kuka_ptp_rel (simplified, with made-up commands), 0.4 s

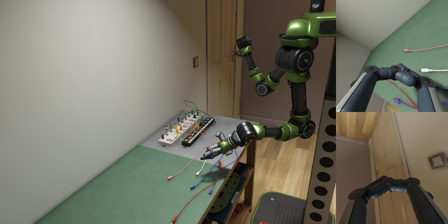R joints 15 29 125 -68 -111 -81, 538 -507 1213, 57 -63 -53, 78 62 9, 0, tips 0 -17 145, 12 -21 97, -12 20 147. L joints 53 -21 127 29 -74 8, 398 512 929, 72 64 -29, 19 -58 -79, 0, tips 0 18 146, 12 21 97, -12 -20 146. Torso joints 615. Base. Camera -52 1500 1624, 50 -78 -39, -85 -52 -7

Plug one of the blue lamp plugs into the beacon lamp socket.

L: PTP_REL {A1 0.60, A2 0.77, A3 -5.48, A4 2.94, A5 6.90, A6 12.46}
